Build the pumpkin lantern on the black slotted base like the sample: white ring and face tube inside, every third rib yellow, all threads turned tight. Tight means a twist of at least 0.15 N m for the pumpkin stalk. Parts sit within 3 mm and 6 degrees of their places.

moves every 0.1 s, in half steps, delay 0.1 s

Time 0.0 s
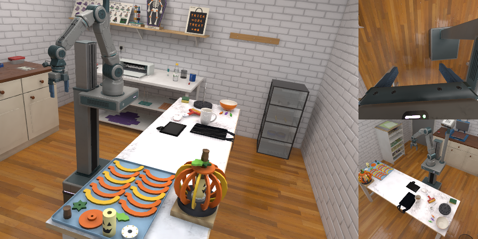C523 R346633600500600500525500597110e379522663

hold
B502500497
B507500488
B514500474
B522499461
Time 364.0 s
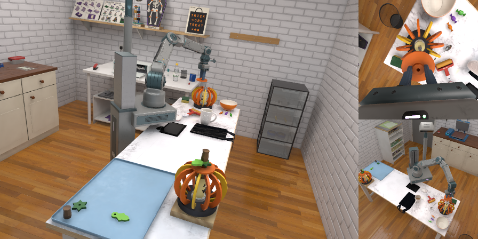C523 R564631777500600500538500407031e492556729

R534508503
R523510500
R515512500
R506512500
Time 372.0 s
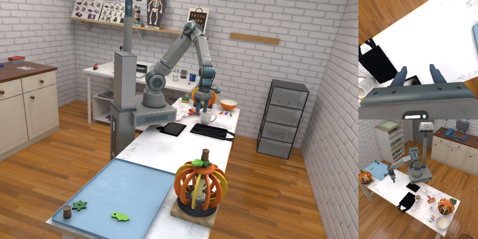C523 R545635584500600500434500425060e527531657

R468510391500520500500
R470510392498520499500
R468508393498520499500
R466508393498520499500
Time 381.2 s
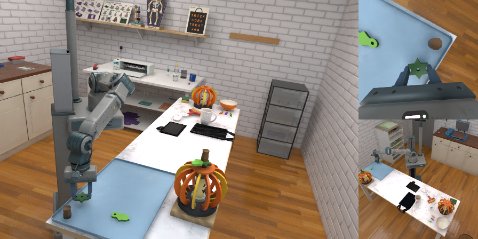C523 R427682451503600496403501477046e447588531

R548460586476496491500
R550464589476496489500
R550470589478496490500
R549476593481498493500
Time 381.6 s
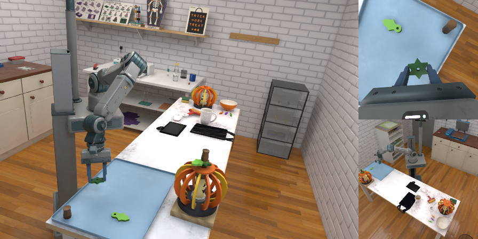C523 R438673468510597477404504474046e456565549

R551484593487500496500
R555492592490502499500
R557496591493502502500
R562500590495504503500
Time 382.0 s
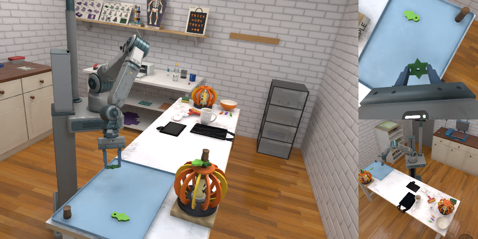C523 R449669488514593466404505473046e457549565

R562502588495506503500
R565502587495506505500
R564500589495504505500
R562500588495504505500
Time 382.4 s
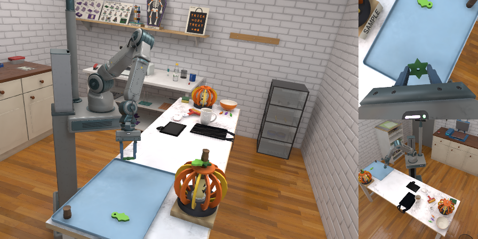C523 R462669508510592461403501476046e461544582

R560498590495504505500
R560494590493506502500
R555492592493504502500
R553490594491504502500
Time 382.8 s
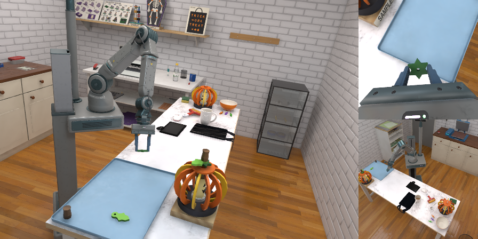C523 R475668527506590457402496479046e463541598

R548486595491504502500
R545482598494502500500
R536478600498502501500
R529478602499502502500
